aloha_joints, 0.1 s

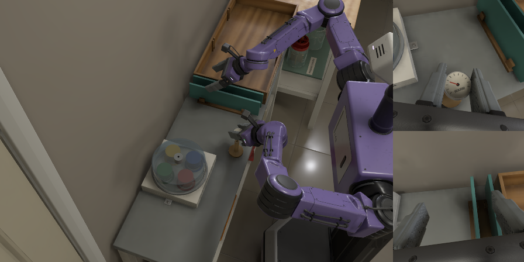R joints 134 77 44 128 31 72 51, 545 -332 187, 72 -13 -68, -18 -98 0, 94. L joints 113 8 63 115 29 53 80, 444 -139 130, 55 -51 -66, -68 -73 0, 36. Torso joints 761. Camera 490 764 1395, 6 -57 -82, -100 -10 -1
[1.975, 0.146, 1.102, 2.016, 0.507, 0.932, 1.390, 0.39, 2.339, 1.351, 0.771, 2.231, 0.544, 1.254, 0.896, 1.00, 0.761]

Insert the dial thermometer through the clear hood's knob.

[2.067, 0.189, 1.155, 2.023, 0.675, 0.915, 1.294, 0.28, 2.339, 1.350, 0.771, 2.230, 0.544, 1.253, 0.896, 1.00, 0.761]
